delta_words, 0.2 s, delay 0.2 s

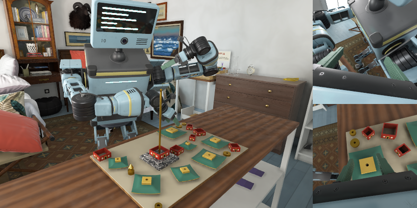R 96 398 985, 49 75 45, 68 -1 -74, 59. L 47 106 1043, -86 50 13, 15 -1 99, 110. Base. Camera 477, 1 29 96, 100 -2 0

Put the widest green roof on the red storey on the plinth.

R left 3 down 33 near 3 ccw 2 L right 0 tipaway 0 B500500500
